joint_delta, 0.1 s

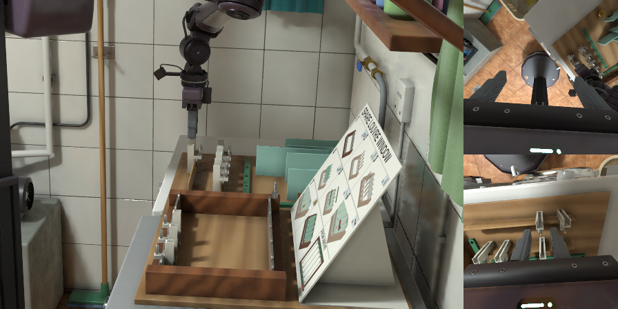R joints 75 47 -104 112 -70 -19 18, 376 -175 126, 0 1 -100, 71 71 0, 30. L joints 135 12 -115 88 -78 44 162, 482 36 479, 0 0 -100, 0 -100 0, 110. Torso joints 915. Base. Camera -783 -1547 669, 65 69 -32, 73 -68 4

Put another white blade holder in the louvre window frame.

R482495492482521487483500 B500500500
